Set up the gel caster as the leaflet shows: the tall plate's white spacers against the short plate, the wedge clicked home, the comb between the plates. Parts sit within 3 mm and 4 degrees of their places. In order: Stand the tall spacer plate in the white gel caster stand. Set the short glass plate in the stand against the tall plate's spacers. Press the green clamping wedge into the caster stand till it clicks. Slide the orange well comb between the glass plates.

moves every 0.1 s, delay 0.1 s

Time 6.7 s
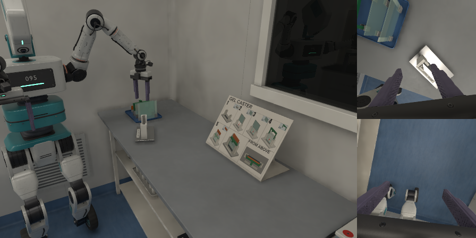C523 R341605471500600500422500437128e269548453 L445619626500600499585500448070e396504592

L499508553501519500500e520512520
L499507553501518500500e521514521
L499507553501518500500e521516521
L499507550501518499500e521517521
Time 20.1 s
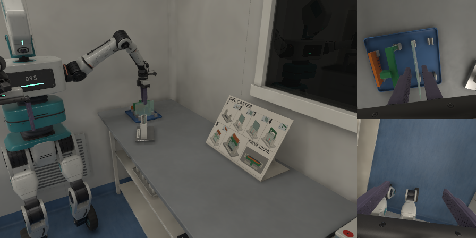C523 R341605471500600500422500437128e269548453 L441643674500600500550500413024e423530617

hold
hold
hold
L500489500
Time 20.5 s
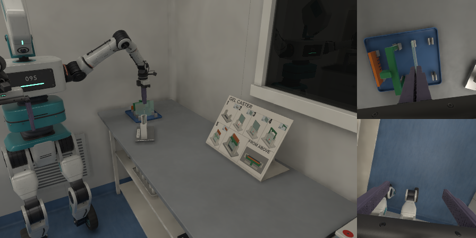C523 R341605471500600500422500437128e269548453 L441643674500600500550500413002e423530617

L500475500
L500460499
L500451499
L500446497
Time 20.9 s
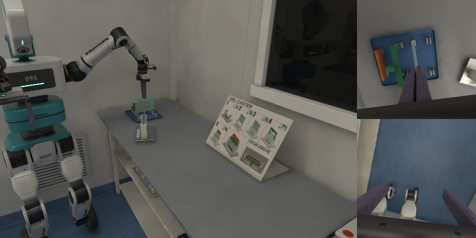C523 R341605471500600500422500437128e269548453 L441630674500600500550500413002e421526613

L501447492500499500500
L502454480500495500500
L503463468500489500500
L504476457500480501500e492495456
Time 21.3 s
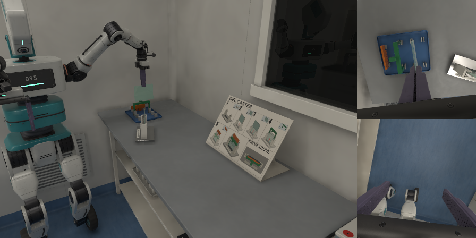C523 R341605471500600500422500437128e269548453 L441609668501600500555500416002e415519603

L505487449500473501500
L505496446499472500500
L505500445499474500500
L505501445499475500500
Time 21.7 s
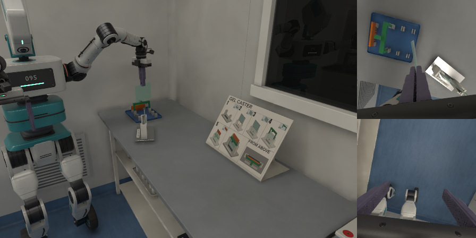C523 R341605471500600500422500437128e269548453 L444604642500600500585500447002e411521576

L505501446499475500500
L504501446499476500500
L504500446500476500500
L505500446500476500500
